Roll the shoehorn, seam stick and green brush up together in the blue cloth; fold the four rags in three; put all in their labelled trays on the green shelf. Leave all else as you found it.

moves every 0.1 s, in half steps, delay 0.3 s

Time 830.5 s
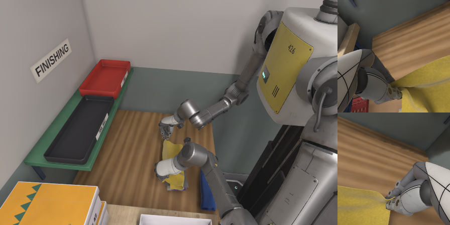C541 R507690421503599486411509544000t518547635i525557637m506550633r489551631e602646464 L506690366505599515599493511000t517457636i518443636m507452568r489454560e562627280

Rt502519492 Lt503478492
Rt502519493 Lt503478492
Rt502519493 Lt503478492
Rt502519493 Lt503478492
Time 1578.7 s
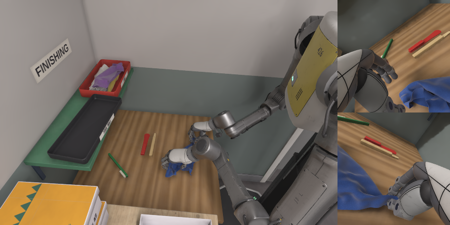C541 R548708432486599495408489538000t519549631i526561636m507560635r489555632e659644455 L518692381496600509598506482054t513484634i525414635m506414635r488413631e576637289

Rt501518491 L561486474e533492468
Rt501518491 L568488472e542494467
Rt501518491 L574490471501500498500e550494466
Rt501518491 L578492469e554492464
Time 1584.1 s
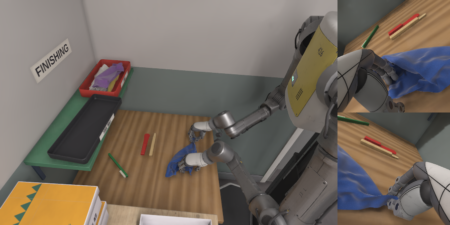C541 R548708432486599495408489538000t519549631i526561636m507559635r489555632e659645456 L538711389499600507599502486047t514481634i525417635m506418635r488417632e590644299

Rt501518491
Rt501518491 Lm501499501
Rt501518491
Rt501518491
Rt501518491
Rt501518491
Rt501518491
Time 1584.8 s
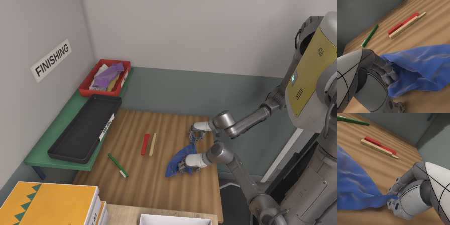C541 R548708432486599495408489538000t519549631i526561636m507559635r489555632e659645456 L538712389499600507599502486047t513481634i525417635m507418635r488417632e591644299

Rt501518491
Rt501518491 Lm500499501r500501500
Rt501518491 Lt500497500i500503500m500503500r500503500
Rt501518491 Lt500493500i500504500m500502500r500506500
Rt501518491 L503502500500500500500t500499500i500501500r500502500
Rt501518491 L503502500502500501500t500498500i500503500m500504500r500503500
Rt501518491 L503502500500500503500t500497500i500505500m500504500r500505500
Rt501518491 Lm500505500
Rt501518491 L501502498t501494500i500505500m500504500r500506500
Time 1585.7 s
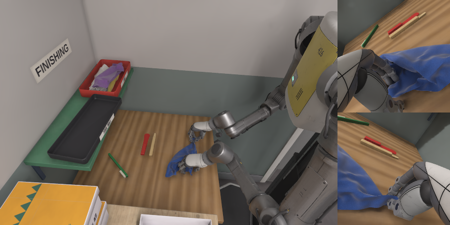C541 R548708432486599495408489538000t519549631i526561636m507559635r489555632e659645456 L538712389498600507599502486041t514477634i525420635m507419635r488421632e591644299

Rt501518491 L501502498500500503500t501491500i500505500m500505500r500505500
Rt501518491 Lt502489500i500505500m500504500r500506500
Rt501518491 L501502498500500503500t501496500i500505500m500505500r500505500
Rt501518491 L501502498502500504500t501496500i500505500m500504500r500505500
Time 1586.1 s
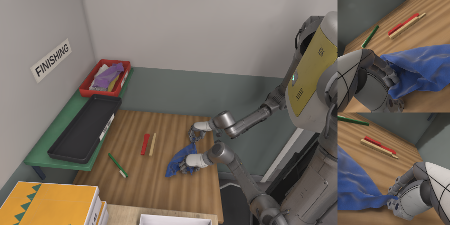C541 R548708432486599495408489538000t519549631i526561636m507559635r489555632e659645456 L539712389498600507599503486032t514475634i525427635m507425635r488428632e591644299

Rt501518491 Lt501496500i500505500m500505500
Rt501518491 L501502498500500503500i500505500m500504500r500504500
Rt501518491 L500502500499500504500t501495500i500505500m500505500r500504500
Rt501518491 Lt501495500i500506500m500505500r500506500
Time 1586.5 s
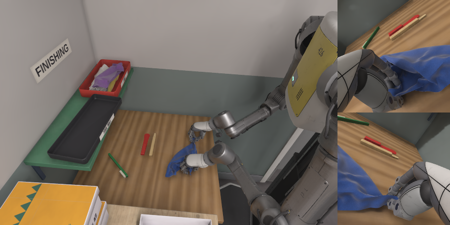C541 R548708432486599495408489538000t519549631i526561636m507559635r489555632e659645456 L539712389496600508599505485020t515469634i525433636m507431635r488435632e592644299

Rt501518491 L501504498500500503500t501494500i500506500m500505500r500506500
Rt501518491 L501504498500500503500t501494500i500506500m500505500r500506500
Rt501518491 Lt501493499i500506499m500505500r500506500
Rt501518491 Lt501492499i500507499m500505500r500506500
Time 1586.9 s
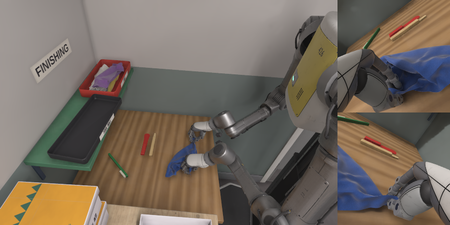C541 R548708432486599495408489538000t519549631i526561636m507559635r489555632e659645456 L539711389494600508599507485011t516465635i525440636m507437635r488440632e592644299

Rt501518491 Lm500505500
Rt501518491 Lt501493500m500505500
Rt501518491 Lt501492499m500505500
Rt501518491 Lt502487496i498507498m499504498
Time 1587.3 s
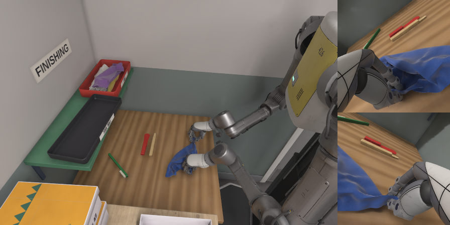C541 R548708432486599495408489538000t519549631i526561636m507559635r489555632e659645456 L539711389493599508599508485001t516461635i526445636m507443636r488448632e592644299

Rt501518491 Lt503475491i496513495m499508496
Rt501518491 Lt504466485i494519491m499510494
Rt501518491 Lt504466485
Rt501518491 Lt504466485
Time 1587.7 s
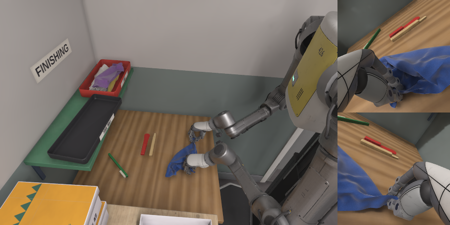C541 R548708432486599495408489538000t519549631i526561636m507559635r489555632e659645456 L539711389493599508599508485000t517461636i526446636m507446636r488449632e592644299

Rt501518491 Lt504467485
Rt501518491 Lt504467485
Rt501518491 Lt504467485
Rt501518491 Lt504467485
Rt501518491 Lt504467485
R500496500t501518491 L500498497t504467485
R497492500t501518491 L501488496t504467485
R497488500t501518491 L501480493t504467485e495496491
R498486499t501518491 L501476493t504467486e493496489
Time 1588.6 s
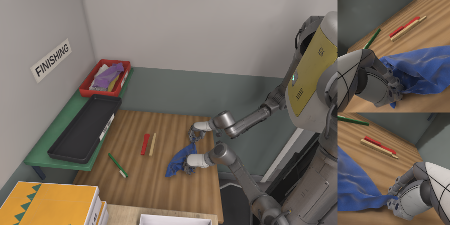C541 R548708432486599495408489538000t519549631i526561636m507559635r489555632e659645456 L539711389493599508599508485000t517459635i526446636m507446636r488449632e592644299

R498486499t501518491 L501476493t504467486e495496491
R497486500t501518491 L502476491499500502500t504467485
R497484500t501518491 L502474491t504467485
R497480500t501518491 L500474490502500501500t504467485
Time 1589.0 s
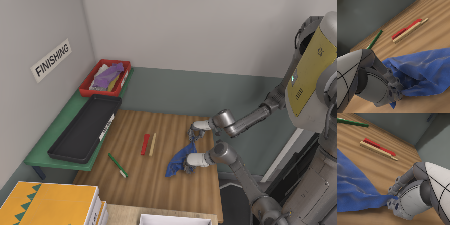C541 R547705433486599494408489538000t519549631i526561636m507559635r489555632e659645456 L538708387493599508599508485000t517459635i526446636m507446635r488449632e592643297

R496478499t501518491 L499474489t504467485
R494478501500498500500t501518491 L500472487t504467485
R494476501t501518491 L500472487502500501500t504467485
R494474501500498500500t501518491 L501472486t504467485
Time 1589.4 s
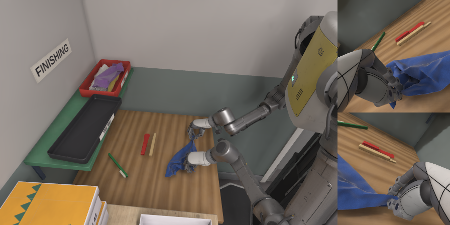C541 R546702433486599494408489538000t519549631i526561636m507559635r489555632e658644457 L538702386492599508599509485000t517459635i526446636m507446635r488449632e592643294

R494470501501498498500t501518491 L500470484502500501500t504467485e493492479
R494470501t501518491 L500468484503500500500t504467485
R494468501500498500500t501518491 L498468483503500500500t504467485
R493466499t501518491e488498516 L499470482502500501500t504467485
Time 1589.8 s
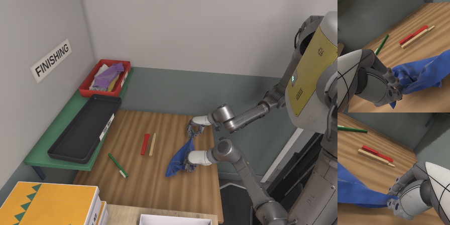C541 R544697433486599494408489537000t519549631i526561636m507559635r489555632e657644458 L538697383492599509598509485000t517459635i526446636m507446636r488449632e593641291

R496476499500498500500t501518491e489498514 L500478487t504467485
Rt501518491 Lt504468485
Rt501518491 Lt504468485
Rt501518491 Lt504468485
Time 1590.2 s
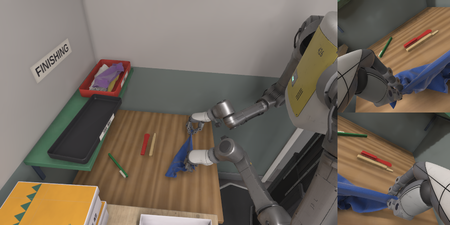C541 R543691433487599494407490536000t519549631i526561636m507559635r489555632e655644460 L537691380492599511598510485000t517459635i526446636m507446635r488449632e592640286

Rt501518491 Lt504468485
Rt501518491 Lt504468485
Rt501518491 Lt504468485
Rt501518491 Lt504468485
Rt501518491 Lt504468485
Rt501518491 Lt504468485
Rt501518491 Lt504468485
Rt501518491 Lt504468485
Rt501518491 Lt504468485
Rt501518491 Lt504468486
Rt501518491 Lt504468486
Rt501518491 Lt504468485
Rt501518491 Lt504468485
Rt501518491 Lt504468485
Rt501519491 Lt504468485
Rt501519491 Lt504468485
Rt501518491 Lt504468485
Rt501519491 Lt504468485
Rt501519491 Lt504468486
Rt501519491 Lt504468486
Rt501519491 Lt504468485
Rt501519491 Lt504468485
Rt501519491 Lt504468485
Rt501519491 Lt504468485
Rt501519491 Lt504468485
Rt501519491 Lt504468485
Rt501519491 Lt504468485
Rt501519491 Lt504468485
Rt501519491 Lt504468485
Rt501519491 Lt504468485
Rt501519491 Lt504468485
Rt501519491 Lt504468485
Rt501519491 Lt504468485
Rt501519491 Lt504468485
Rt501519491 Lt504468485
R500496503t501519491 L500496497t504468485
R490476503502502501500t501519491 L491478498500500503500t504468485
R480456502502502504500t501519491 L480458500t504468485
R476446501503504505500t501519491 L476446501499500504500t504468486e474496500
